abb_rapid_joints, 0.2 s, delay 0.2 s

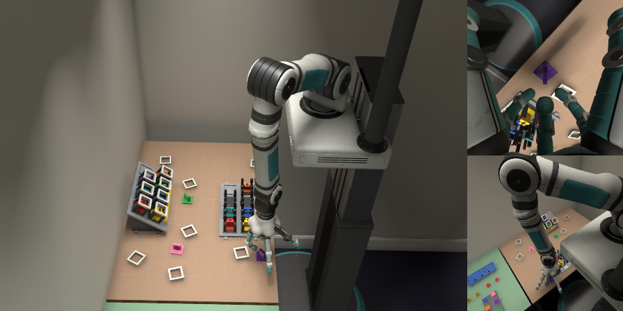R joints -53 60 131 1 -11 62, 234 234 914, 0 0 -100, 99 -16 0, 94, tips 0 -119 127, 111 -36 129, 16 20 147, 12 -17 93, -25 -8 147. Torso joints 961. Base. Camera 361 1300 2219, -1 -76 -65, -100 0 3
MoveAbsJ [-53.3,60.0,130.6,0.9,-10.7,61.6], vmax, fine, tool0;
g_MoveTo 94.0;
Set_thumb [0.0,-118.6,127.4];
Set_index [111.3,-36.1,129.5];
Set_middle [15.6,20.5,147.0];
Set_ring [12.1,-16.7,92.8];
Set_little [-24.8,-8.2,146.5];
Set_torso [960.7];
Set_base [0.0,0.0,0.0];

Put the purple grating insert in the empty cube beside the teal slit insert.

MoveAbsJ [-53.5,62.1,129.1,1.1,-11.1,61.8], vmax, fine, tool0;
Set_thumb [0.0,-118.9,127.4];
Set_index [111.3,-36.0,129.4];
Set_middle [15.7,20.8,147.1];
Set_ring [12.0,-16.7,92.8];
Set_little [-24.9,-8.1,146.5];
